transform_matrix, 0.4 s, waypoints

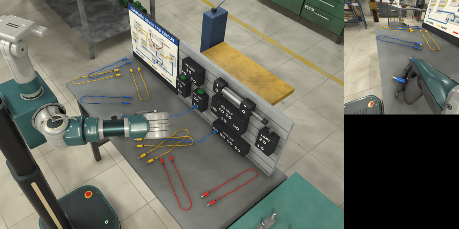R 359 20 -3, -42 31 -85, 61 79 -1, 11, tips 18 28 106, 17 65 107, 7 44 74, -10 40 66, -22 39 59. Base. Camera -64 -973 1277, 41 53 -74, 79 -61 0
matrix: -0.675 0.607 -0.420 0.359 0.523 0.795 0.308 0.020 0.520 -0.012 -0.854 -0.003; gripper: 0.011; thumb: 0.018 0.028 0.106; index: 0.017 0.065 0.107; middle: 0.007 0.044 0.074; ring: -0.010 0.040 0.066; little: -0.022 0.039 0.059
base: 0.000 0.000 0.000

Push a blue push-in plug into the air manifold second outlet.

matrix: -0.674 0.607 -0.420 0.359 0.524 0.794 0.307 0.020 0.521 -0.013 -0.854 -0.004; gripper: 0.003; thumb: 0.018 0.033 0.106; index: 0.019 0.059 0.108; ring: -0.010 0.040 0.065; little: -0.021 0.039 0.059
